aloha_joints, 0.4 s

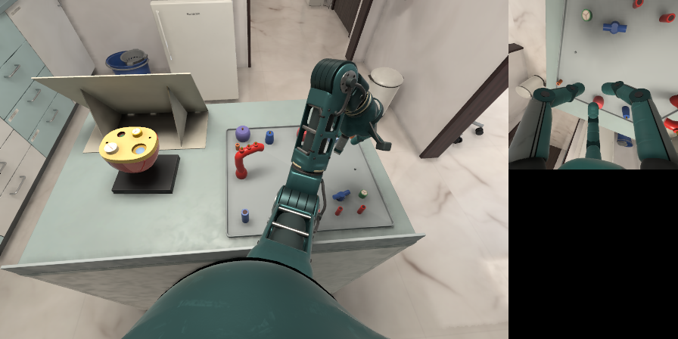R joints 25 45 102 -44 -112 -131, 517 -283 1028, 22 -13 -97, 17 98 -9, 32, tips 0 -24 152, 21 12 152, -21 12 152. Torso joints 622. Base. Head -5 54. Camera 102 -6 1506, 58 -5 -81, -9 -100 0
[0.432, 0.794, 1.784, -0.762, -1.961, -2.279, 0.21, 0.000, -0.024, 0.152, 0.021, 0.012, 0.152, -0.021, 0.012, 0.152, 0.622, 0.000, 0.000, 0.000, -0.086, 0.951]

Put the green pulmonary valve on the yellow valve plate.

[0.618, 0.753, 1.612, -0.730, -1.946, -2.256, 0.21, 0.000, -0.024, 0.152, 0.021, 0.012, 0.153, -0.021, 0.013, 0.152, 0.622, 0.000, 0.000, 0.000, -0.083, 0.951]
